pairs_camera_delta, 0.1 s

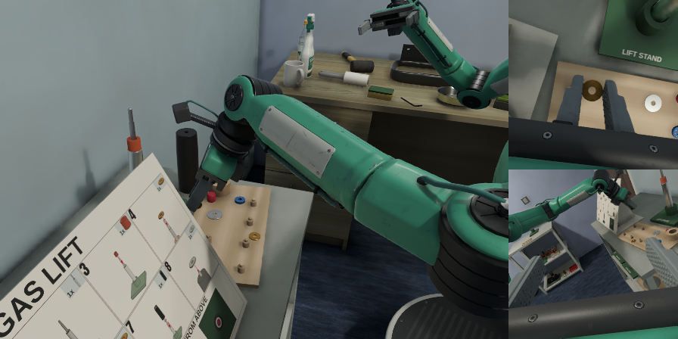R 333 -367 1055, -48 49 -73, -83 0 55, 110. L -104 51 722, -50 73 47, 8 -50 86, 22. Camera 549, 4 -86 -50

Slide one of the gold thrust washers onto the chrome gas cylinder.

R: position x=+0 y=+0 z=+0 rotation rx=+0.0 ry=-0.1 rz=+0.1 | L: position x=-23 y=-49 z=-2 rotation rx=+0.0 ry=+3.5 rz=+2.0 grip=-4
